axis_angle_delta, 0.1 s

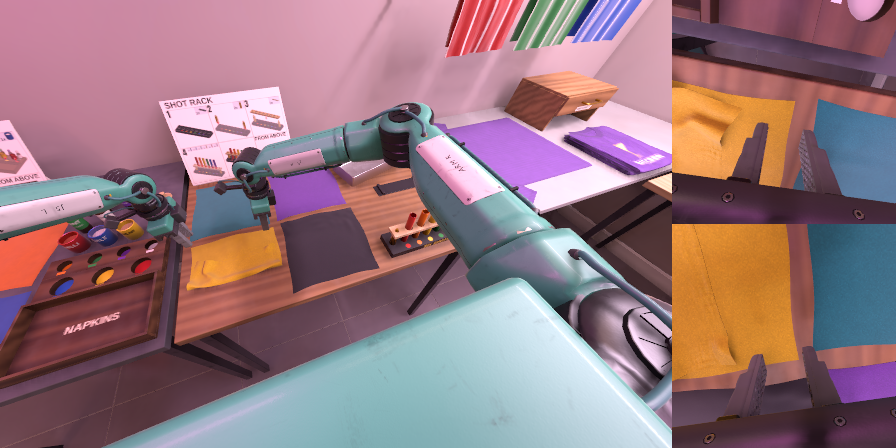R 639 28 871, -1 8 -100, 100 -1 -1, 34. L 647 253 878, 0 -9 -100, 100 0 0, 30. Base. Camera 129 -25 1418, 60 -22 -77, -35 -94 0

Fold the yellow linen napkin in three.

right position: 0.0 0.0 0.0; rotation: -0.26 0.95 0.17 0.2; gripper: 2.8
left position: 0.0 0.0 0.0
base: 0.0 0.0 0.0
